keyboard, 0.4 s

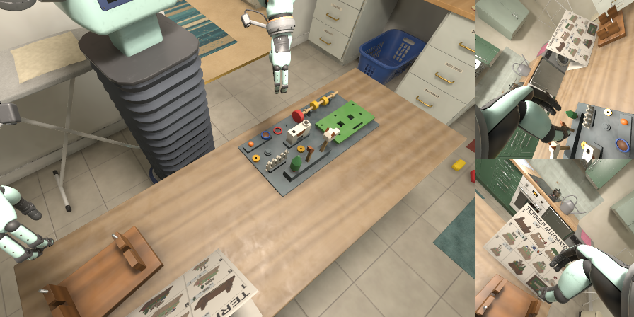R -300 354 107, 0 100 0, 56 0 -83, 40, tips 13 13 104, 20 65 105, 5 66 105. L 98 424 503, 9 100 -3, -10 4 99, 31, tips 13 -17 105, 20 -60 106, 5 -61 105. Base. Camera 699, -1 84 54, 100 1 0

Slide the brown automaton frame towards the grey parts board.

R> z3 thumb 0 -2 0 index 0 2 0 middle 0 2 0 L> d49 r9 w45 e16 l2 x3 thumb 0 0 1 index 0 1 0 middle 0 1 0
